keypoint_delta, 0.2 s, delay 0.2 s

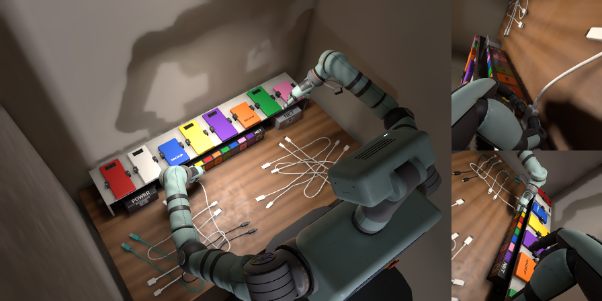R 278 1026 862, -3 100 8, -94 0 -34, 61, tips 13 -11 103, 13 89 104, 5 37 62. L -89 1247 677, -16 95 25, -81 2 -59, 2, tips 21 -30 89, 15 -51 92, 5 -38 53. Base. Camera 2074, 2 84 54, 100 -2 0

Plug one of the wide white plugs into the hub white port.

R498501502497500497505500500t500500500i501500500m500500500 L497500503495500495502500501t500501500i500499500m500500500 B500500500
